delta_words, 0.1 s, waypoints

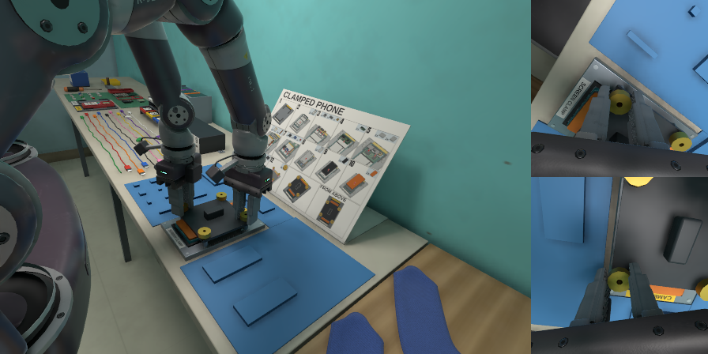R -16 375 537, 0 100 -1, -84 0 54, 25. L -164 376 557, 0 100 0, 41 0 91, 25. Base. Camera 421, 3 46 89, 100 -8 0

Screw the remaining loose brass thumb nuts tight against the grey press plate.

R right 1 up 1 cw 21 close 25 L up 1 away 1 cw 19 close 25 B500500500
